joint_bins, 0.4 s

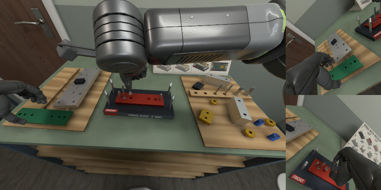R joints 135 16 -91 109 77 -95 99, 502 11 97, 9 -1 -100, 99 -14 9, 0, tips 17 36 106, 19 53 108, 7 45 64, -10 42 56, -22 41 51. L joints 135 85 -91 130 88 -80 38, 437 319 65, 0 0 -100, -99 15 0, 60, tips 15 -9 124, 21 -84 125, 4 -84 125, -12 -85 122, -28 -87 109. Torso joints 112. Base. Head -4 30. Camera 227 -5 336, 68 -7 -73, -7 -100 2

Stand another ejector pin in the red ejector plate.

129 127 123 130 127 132 132 0 128 128 128 128 128 128 128 128 128 128 128 128 128 128 128 129 128 129 128 129 127 128 160 128 128 128 128 128 128 128 128 128 128 128 128 128 128 128 127 128 128 128 128 128
